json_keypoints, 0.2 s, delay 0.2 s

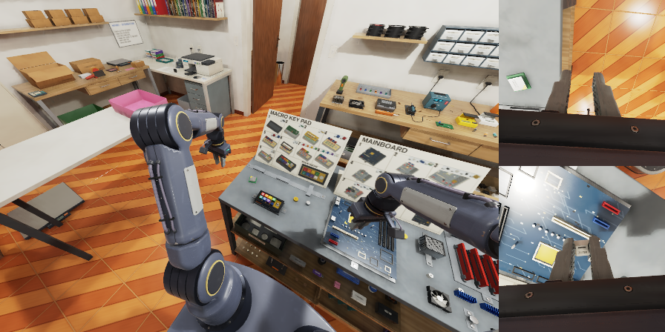R 453 -151 133, 0 0 -100, -54 84 0, 17. L 461 448 136, 0 0 -100, 1 100 0, 25. Base. Camera 42 42 695, 60 35 -72, 50 -86 0
{"right": {"points": [453.1, -151.0, 253.1, 462.8, -166.8, 133.1, 442.9, -136.0, 133.1]}, "left": {"points": [460.7, 447.5, 256.0, 461.1, 470.1, 136.1, 460.6, 425.4, 136.0]}, "base": [0.0, 0.0, 0.000]}

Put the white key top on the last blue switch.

{"right": {"points": [450.8, -31.6, 252.9, 454.0, -40.4, 132.9, 447.3, -21.5, 133.0]}, "left": {"points": [461.0, 448.0, 255.8, 461.4, 470.4, 135.8, 460.9, 425.7, 135.8]}, "base": [0.1, 0.0, 0.000]}
